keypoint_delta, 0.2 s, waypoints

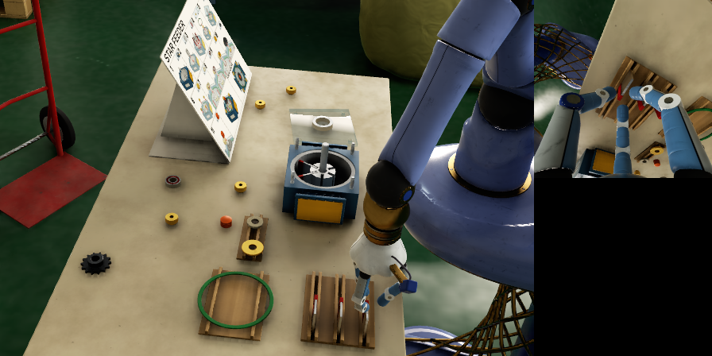R 215 897 829, 1 100 0, -99 1 11, 23, tips 0 -20 146, 16 10 147, -17 9 147. Base. Camera 980, 3 61 79, 100 -4 0

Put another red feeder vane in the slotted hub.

R499504500495499500504499499t500500501i500500500m501500500
